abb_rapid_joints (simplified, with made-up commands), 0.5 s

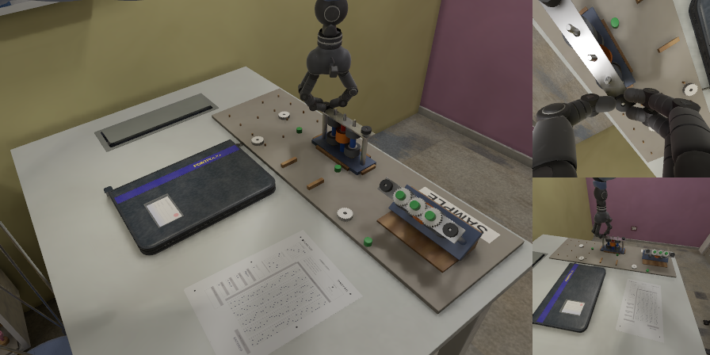R joints 81 67 -97 79 -74 0 -3, 729 -692 127, 0 1 -100, -26 97 1, 12, tips 0 -19 157, 15 13 159, -15 18 159. Torso joints 796. Base. Camera -230 -836 705, 72 25 -65, 27 -96 -7
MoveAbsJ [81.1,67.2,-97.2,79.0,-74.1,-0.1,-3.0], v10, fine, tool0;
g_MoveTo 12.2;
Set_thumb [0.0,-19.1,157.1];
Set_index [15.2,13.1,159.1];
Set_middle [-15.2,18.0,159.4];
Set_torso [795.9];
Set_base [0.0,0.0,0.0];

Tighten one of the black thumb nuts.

MoveAbsJ [81.1,67.0,-97.1,78.7,-74.1,0.0,-2.4], v10, fine, tool0;
g_MoveTo 22.5;
Set_thumb [0.0,-24.5,157.3];
Set_index [15.2,19.3,158.9];
Set_middle [-15.2,22.4,159.5];
